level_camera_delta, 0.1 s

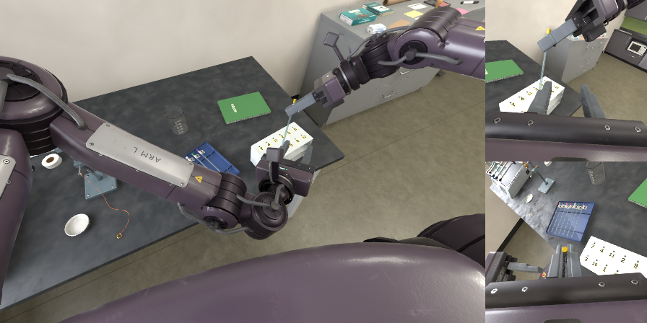R 124 354 397, -77 64 -5, 28 40 87, 4. L 131 385 296, 46 21 86, 89 -17 -43, 44. Camera 635, 0 83 56, 100 0 0

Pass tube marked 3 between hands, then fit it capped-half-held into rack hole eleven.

R494501524516503494496 L494530523489500511500
